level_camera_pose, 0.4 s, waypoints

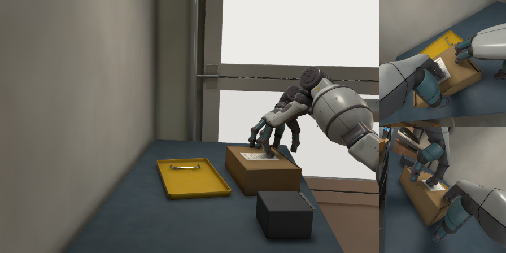R 295 377 1358, -26 93 -25, -68 -36 -64, 111, tips 21 -8 153, 30 123 154, 5 124 154. L 322 348 1232, 11 99 3, 98 -11 13, 61, tips 21 -17 153, 29 -99 154, 6 -98 154. Base. Camera 455, 0 22 98, 100 -2 0
R574594590474593475432464436111t500500500i500500500m500500500 L581587558511599503598489513061t500500500i500500500m500500500 B500500500

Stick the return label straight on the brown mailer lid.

R574596590476594476431466436096t500501500i500499500m501489501 L570588559512599503598487513059i501503501
